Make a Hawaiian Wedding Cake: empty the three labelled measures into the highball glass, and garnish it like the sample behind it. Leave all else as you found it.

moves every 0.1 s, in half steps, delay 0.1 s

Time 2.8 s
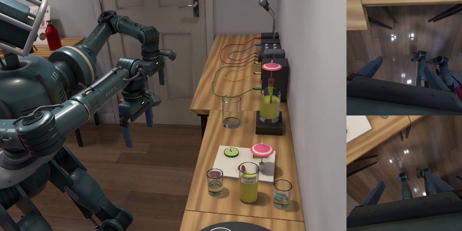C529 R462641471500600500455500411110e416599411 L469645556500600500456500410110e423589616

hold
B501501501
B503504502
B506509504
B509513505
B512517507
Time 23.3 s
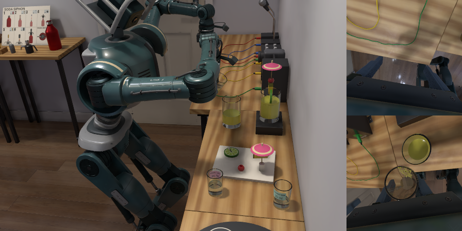C529 R529649565516596524482527405055e509604477 L528645631500600500477500403110e469589678

R487478419492500491500
R490480401
R492486393e459498401
R493492392e451502399
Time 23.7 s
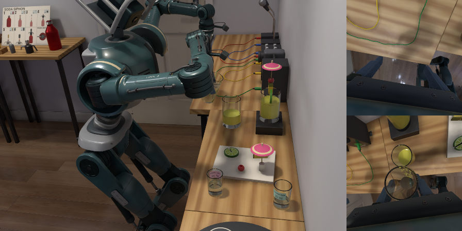C529 R526644551527595517485521403055e506599466 L528645631500600500477500403110e469589678

R498498392
R500502391
R504506390
R508508393
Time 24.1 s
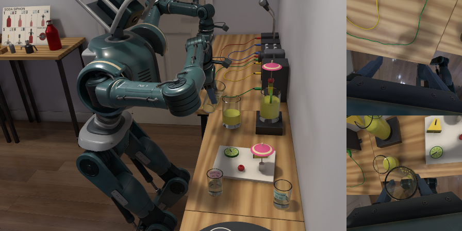C529 R525643525527595517485521403055e490602440 L528645631500600500477500403110e469589678

R511514393497500499500
R513518394496502498500
R515520393494504494500e424514448
R518522394492506491500e423510453
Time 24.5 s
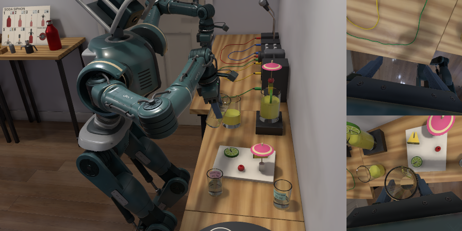C529 R528646505527595516485521403055e478606430 L528645631500600500477500403110e469589678

R521524394487506487500
R525526394486508485500
R526528396485510483500
R525532394482510483500
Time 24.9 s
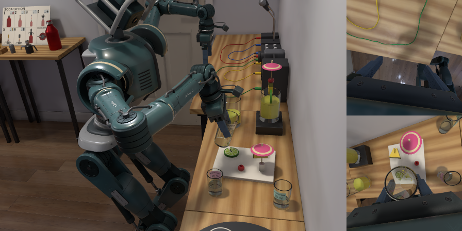C529 R532651483536593508482515403055e463609421 L528645631500600500477500403110e469590678

R526532396481510481500
R527532397483510480500
R529534396484510481500
R527534402485508483500e460504491
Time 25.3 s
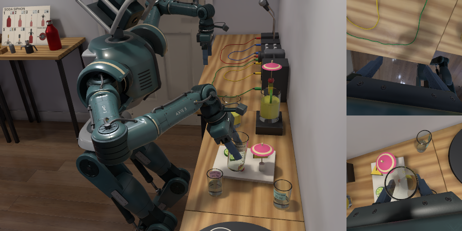C529 R539659458550586492476505403055e449614417 L528645631500600500477500403110e469590678

R519540423488506488500e475506497
R512546451493504492500e485510498
R504544476
R503530493
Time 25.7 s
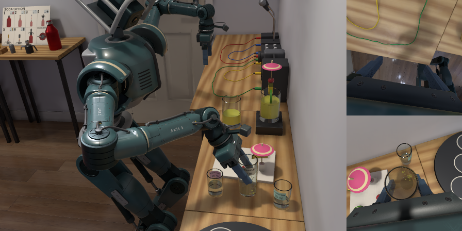C529 R542667444556582484472500404055e445615416 L528645631500600500477500403110e469589678

R501516502
R499506503
hold
hold
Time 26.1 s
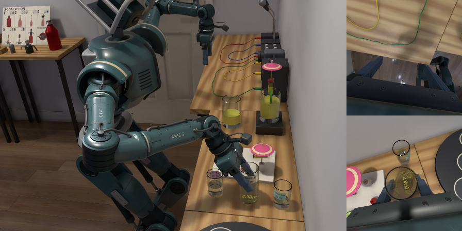C529 R543671443556581484472500404055e446616416 L528645631500600500477500403110e469589678

R500500500
hold
R500500500499500498500
R500502500499500498518
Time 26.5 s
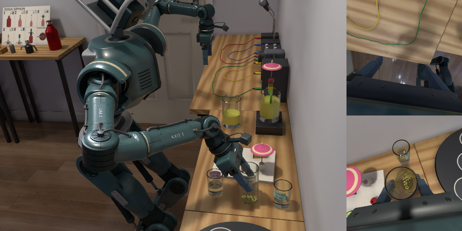C529 R543671443556581484472500404055e446616416 L528645631500600500477500403110e469589678

hold
hold
hold
hold
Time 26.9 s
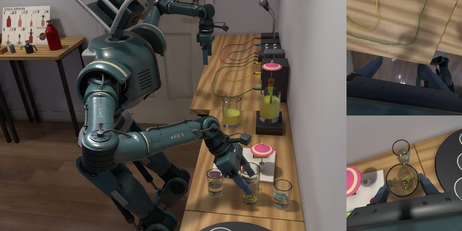C529 R543671443557581483472500404073e445616416 L528645631500600500477500403110e469589678

hold
hold
hold
hold
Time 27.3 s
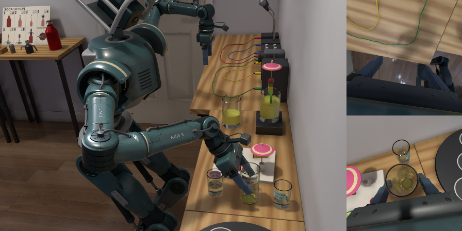C529 R543671443557581483472500404073e445616416 L528645631500600500477500403110e469589678

hold
hold
hold
hold
